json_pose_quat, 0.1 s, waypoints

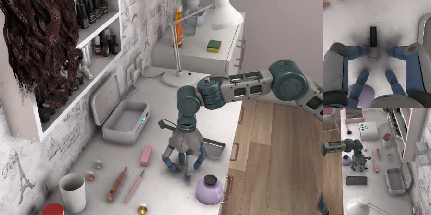R 459 490 771, 0 0 -100, -31 -95 0, 61, tips 0 -40 158, 40 0 158, 0 40 158, -40 0 158. Camera -322 1008 1612, 74 -40 -54, -48 -88 1
{"arm": {"position": [0.459, 0.490, 0.771], "rotation": [0.000, 0.988, -0.157, -0.002], "gripper": 0.061, "thumb": [0.000, -0.040, 0.158], "index": [0.040, 0.000, 0.158], "middle": [0.000, 0.040, 0.158], "ring": [-0.040, 0.000, 0.158]}}

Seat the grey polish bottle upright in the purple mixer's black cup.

{"arm": {"position": [0.481, 0.505, 0.775], "rotation": [-0.002, 0.988, -0.157, 0.002], "gripper": 0.047, "thumb": [0.000, -0.033, 0.157], "index": [0.034, 0.000, 0.158], "middle": [0.000, 0.033, 0.157], "ring": [-0.034, 0.000, 0.158]}}
